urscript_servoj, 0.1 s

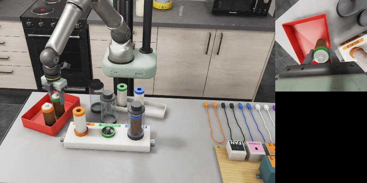R joints 29 34 3 95 -2 51 0, 528 -246 115, 0 0 -100, 42 91 0, 49. Torso joints 579. Base. Camera 1514 161 911, -81 -3 -59, -5 100 2
servoj([0.5075, 0.5870, 0.0557, 1.6646, -0.0407, 0.8888, 0.0029])
rq_move(140)
set_torso([0.579])
set_base([0.000, 0.000, 0.0000])

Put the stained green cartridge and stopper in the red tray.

servoj([0.5066, 0.5982, 0.0544, 1.6710, -0.0413, 0.8701, 0.0031])
rq_move(163)
